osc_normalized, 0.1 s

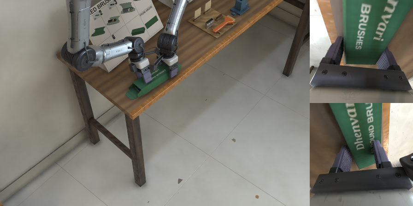R 41 -44 42, 37 2 -93, 93 5 37, 50. L 50 84 24, 0 0 -100, -100 -6 0, 72. Base. Camera 1086 -693 1378, -52 35 -78, 59 81 -3

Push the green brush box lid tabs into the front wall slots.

[0.000, 0.000, 0.000, 0.000, 0.000, 0.000, -0.06, 0.000, 0.000, 0.000, 0.000, 0.000, 0.000, -0.38, 0.000, 0.000, 0.000]
